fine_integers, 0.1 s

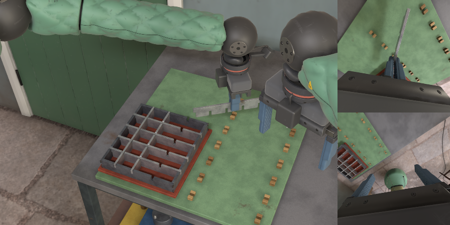R 729 -123 1070, 0 0 -100, 0 -100 0, 110. L 923 160 837, 1 0 -100, -57 -82 -1, 5. Camera 212 -398 1708, 47 53 -70, 71 -70 -5
72933,-12292,106969,31406,0,-23,11000,92296,16012,83747,-29901,9406,-162,461

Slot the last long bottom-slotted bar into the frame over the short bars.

72959,-12294,106971,31401,5,-13,11000,86575,17632,83707,-31048,4621,-29,0
